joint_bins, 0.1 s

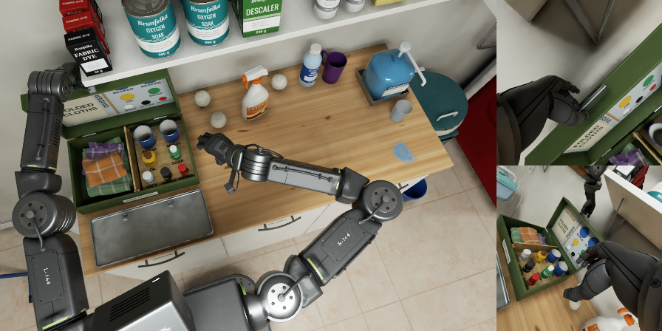R joints 97 73 -93 133 61 -42 41, 482 -163 1190, 29 20 -94, 78 52 35, 53, tips 13 7 105, 18 72 105, 3 72 105, -10 73 102, -23 72 93. L joints 101 6 -86 25 81 -58 12, 772 117 1251, 13 -2 -99, -98 15 -13, 24, tips 13 -30 104, 17 -85 105, 4 -47 105, -10 -55 102, -23 -75 92. Torso joints 839. Base. Camera 86 -142 2077, 35 -12 -93, -30 -95 1

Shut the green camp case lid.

128 128 128 128 128 128 128 168 128 128 128 128 128 128 128 128 128 128 128 128 128 128 128 128 134 128 138 127 129 132 17 128 128 128 128 128 128 128 129 128 128 128 128 128 128 128 128 128 128 128
